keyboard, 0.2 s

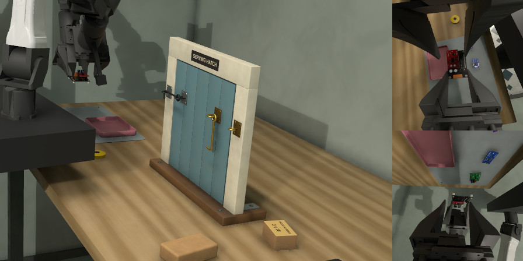R -263 332 1537, -28 66 70, -93 -1 -37, 54. L -289 339 1578, 20 84 -51, -93 -1 -38, 44. Camera 483, 3 29 96, 100 -9 0

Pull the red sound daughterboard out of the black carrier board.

R> a1 f3 s3 x14 L> x5
